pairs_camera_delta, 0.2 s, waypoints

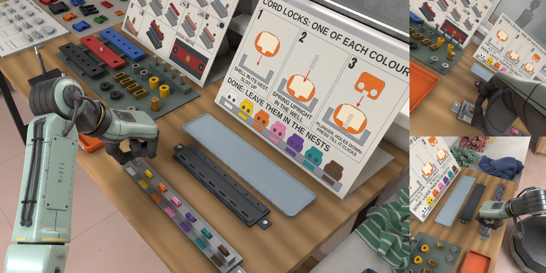R -149 48 912, 1 72 69, 84 -38 38, 0, tips 22 48 129, 25 65 131, 8 54 76, -13 51 68. Base. Camera 713, -1 -72 -70

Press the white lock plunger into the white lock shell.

position x=+0 y=+2 z=+2 grip=+1 thumb thumb_x=+2 thumb_y=+10 thumb_z=-5 index index_x=+2 index_y=-10 index_z=-6 middle middle_x=+0 middle_y=+0 middle_z=+0 ring ring_x=+0 ring_y=-1 ring_z=+1 | base forward=+0 left=+0 turn_left=+0.0
